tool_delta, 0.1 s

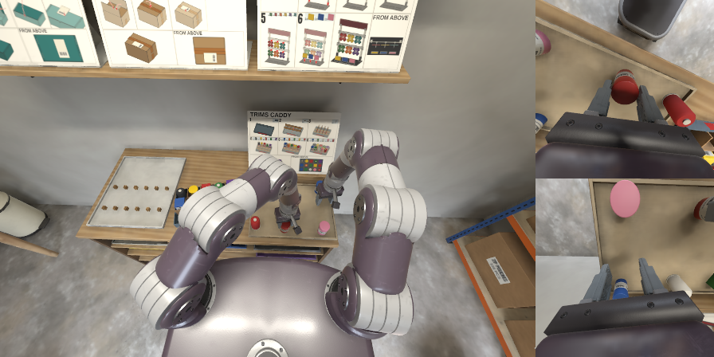R 249 821 443, -1 100 1, -99 -1 -17, 49. L 76 867 356, -1 100 -1, -98 -1 -18, 45. Base. Camera 1757, 0 82 57, 100 0 0

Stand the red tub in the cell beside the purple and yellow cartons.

R500500500 L500500501500500500487
